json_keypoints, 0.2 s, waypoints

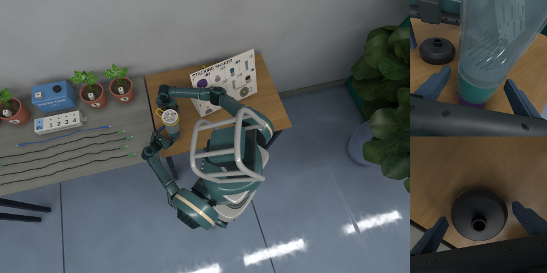R 571 -207 826, 0 0 -100, -96 -27 0, 110. L 449 -87 870, 4 -93 -36, -100 -5 1, 92. Base. Camera -12 281 2194, 20 -32 -93, -81 -58 3
{"right": {"points": [570.9, -207.0, 946.4, 633.9, -189.8, 826.6, 508.6, -224.7, 826.2]}, "left": {"points": [444.5, 24.6, 913.1, 393.5, -89.8, 870.4, 505.4, -84.4, 869.0]}, "base": [0.0, 0.0, 0.000]}

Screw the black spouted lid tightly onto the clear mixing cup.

{"right": {"points": [570.4, -206.5, 942.5, 633.6, -189.3, 822.8, 508.4, -224.3, 822.3]}, "left": {"points": [444.6, 10.8, 909.4, 393.9, -103.9, 866.6, 505.8, -98.1, 865.3]}, "base": [0.1, 0.1, 0.000]}
